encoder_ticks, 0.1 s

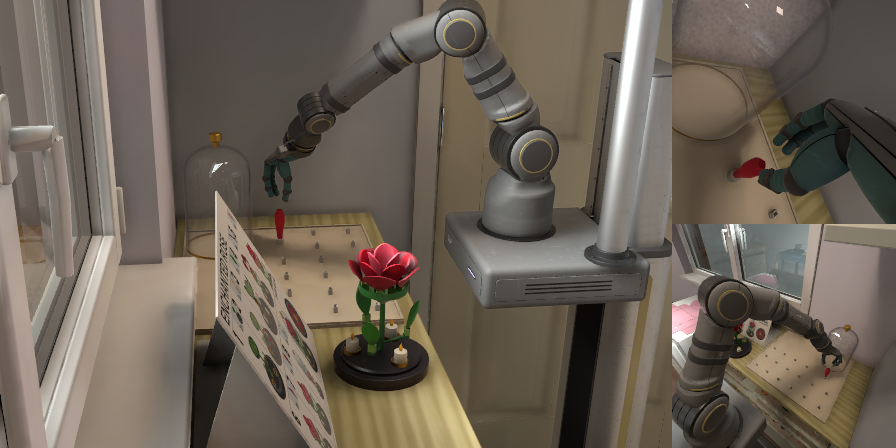R joints -7 24 -24 108 -35 26 73, 506 -176 121, 0 1 -100, 54 -84 -1, 28, tips 12 19 105, 18 60 106, 3 60 106. Torso joints 587. Base. Camera 612 1474 711, -13 -92 -37, -99 13 1
1973,2326,1776,3276,1649,2349,2876,28,12,19,105,18,60,106,3,60,106,587,0,0,2048

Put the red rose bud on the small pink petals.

1955,2368,1750,3272,1636,2334,2935,28,13,19,105,18,60,106,3,60,106,587,0,0,2048
